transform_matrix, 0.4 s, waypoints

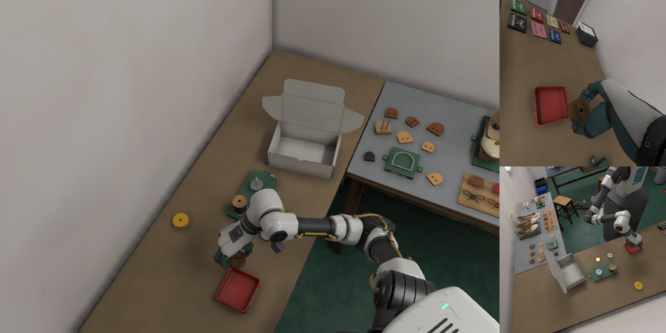R 429 -284 928, 1 0 -100, 74 67 1, 47, tips 15 16 124, 23 78 125, 6 78 125, -10 43 56, -22 42 50. Base. Camera 204 145 2051, 21 -54 -82, -95 -30 -4
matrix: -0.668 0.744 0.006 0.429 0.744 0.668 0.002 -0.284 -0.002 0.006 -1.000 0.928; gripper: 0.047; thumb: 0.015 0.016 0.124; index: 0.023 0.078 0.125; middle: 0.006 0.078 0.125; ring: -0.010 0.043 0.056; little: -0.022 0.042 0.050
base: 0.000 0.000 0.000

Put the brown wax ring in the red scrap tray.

matrix: -0.683 0.731 0.006 0.410 0.731 0.683 0.004 -0.233 -0.001 0.007 -1.000 0.867; gripper: 0.032; thumb: 0.015 0.030 0.122; index: 0.023 0.071 0.124; middle: 0.006 0.070 0.124; little: -0.021 0.041 0.051
